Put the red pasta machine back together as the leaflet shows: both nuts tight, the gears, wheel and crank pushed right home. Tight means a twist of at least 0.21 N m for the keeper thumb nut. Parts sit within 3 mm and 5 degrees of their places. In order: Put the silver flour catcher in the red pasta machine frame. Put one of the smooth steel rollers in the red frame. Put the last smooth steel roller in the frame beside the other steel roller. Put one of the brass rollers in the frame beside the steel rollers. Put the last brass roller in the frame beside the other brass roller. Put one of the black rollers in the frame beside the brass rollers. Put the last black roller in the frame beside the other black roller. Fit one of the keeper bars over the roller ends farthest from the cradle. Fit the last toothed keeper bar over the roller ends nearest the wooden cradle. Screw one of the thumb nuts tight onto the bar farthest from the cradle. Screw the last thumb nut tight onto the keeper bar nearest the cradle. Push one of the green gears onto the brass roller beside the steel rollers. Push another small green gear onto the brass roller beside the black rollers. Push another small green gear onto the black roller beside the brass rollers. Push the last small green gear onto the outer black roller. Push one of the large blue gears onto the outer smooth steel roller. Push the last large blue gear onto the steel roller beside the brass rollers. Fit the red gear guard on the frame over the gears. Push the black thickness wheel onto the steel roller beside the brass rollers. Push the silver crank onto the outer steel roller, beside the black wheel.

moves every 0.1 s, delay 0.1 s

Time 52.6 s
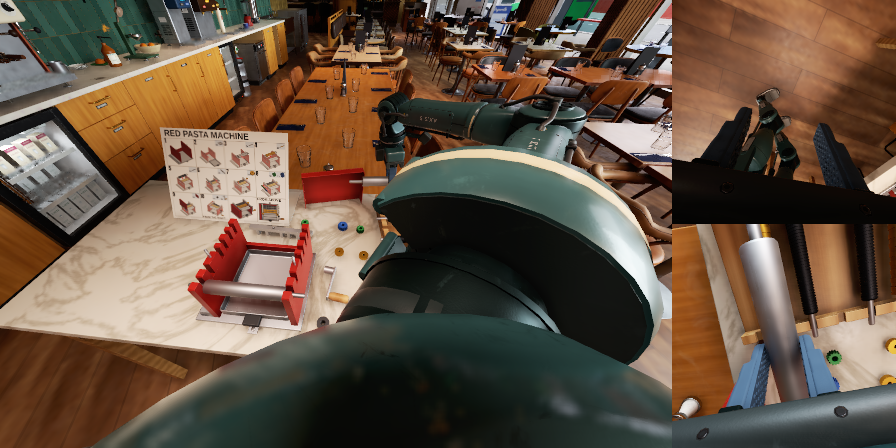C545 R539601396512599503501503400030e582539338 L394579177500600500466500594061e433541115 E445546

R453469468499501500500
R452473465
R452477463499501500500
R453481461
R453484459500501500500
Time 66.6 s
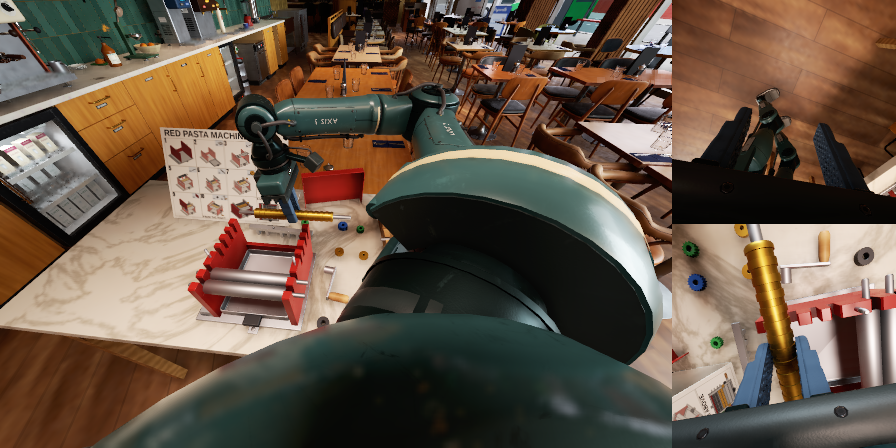C545 R476588343512599500493501400023e540539357 L394579177500600500466500594061e433541115 E445546

R454511472
R466512477
R481514487500501501500
R493511496
R499505500500500500500
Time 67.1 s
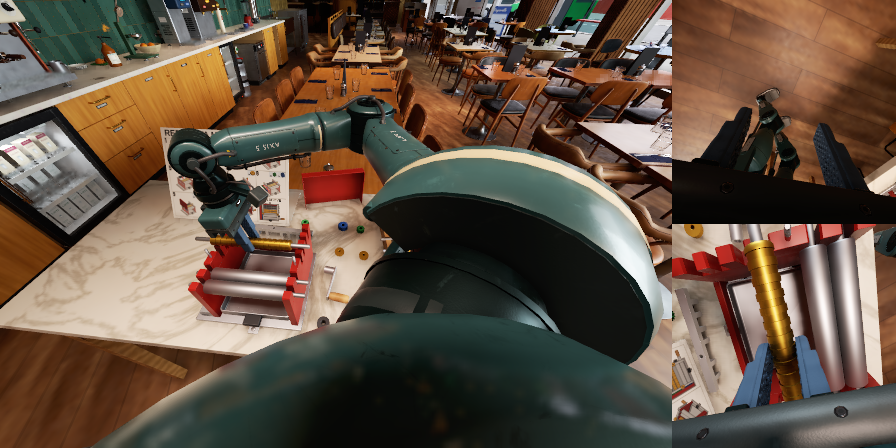C545 R453595328512599499491500400023e516544356 L394579177500600500466500594061e434541115 E445546

hold
R500497500
hold
hold
R499501500501500502500
R498505500501499504500
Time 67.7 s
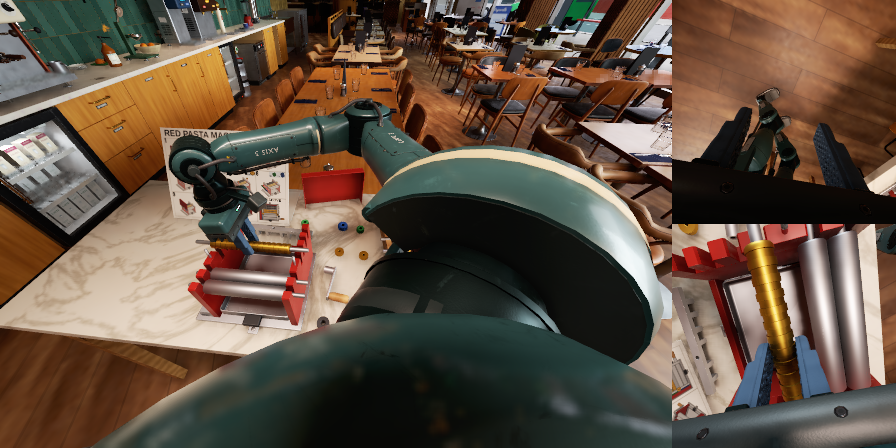C545 R452598328512599499490500400023e516545356 L394579177500600500466500594061e433541115 E445546

R498507500501499503500
R499506500500500502500
R502503499
R505500499
R506498499
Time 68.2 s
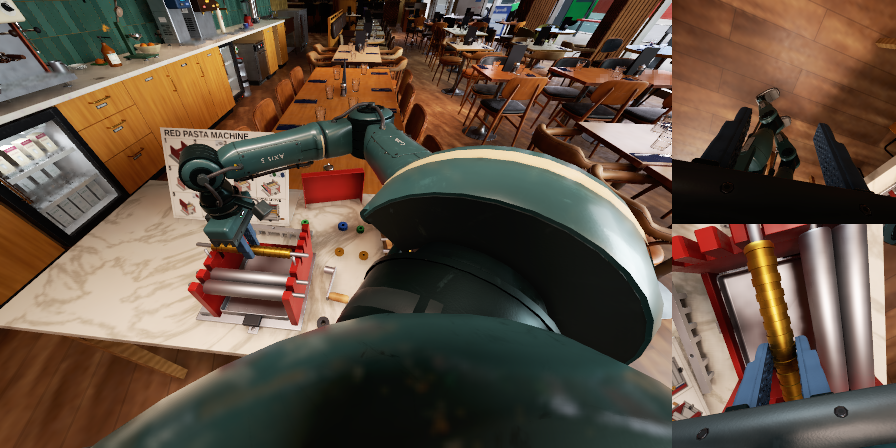C545 R452602328507600499491500400023e518546356 L394579177500600500466500594061e433541115 E445546

R506498499
R503500500500500498500
R503502500500500495500
R501502500500500495500
R499502500
